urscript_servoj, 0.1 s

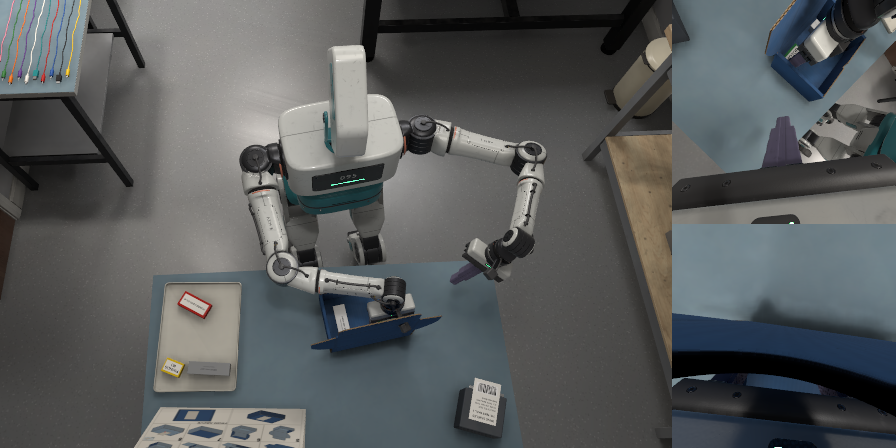R joints 82 1 -86 71 72 -88 70, 522 50 21, 17 0 -99, 0 -100 0, 80. L joints 97 64 -82 97 115 -88 -3, 457 254 171, 0 -43 -91, -64 -70 33, 0. Torso joints 290. Base. Camera 814 -216 1654, -37 11 -92, 22 98 2
servoj([1.4329, 0.0121, -1.5004, 1.2420, 1.2588, -1.5345, 1.2244]) # right
rq_move(96) # right
servoj([1.6881, 1.1141, -1.4368, 1.6958, 2.0122, -1.5433, -0.0605]) # left
rq_move(255) # left
set_torso([0.290])
set_base([0.000, 0.000, 0.0000])

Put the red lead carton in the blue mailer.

servoj([1.4759, 0.0125, -1.4630, 1.2511, 1.2873, -1.5852, 1.2215]) # right
set_base([0.000, 0.000, 0.0001])
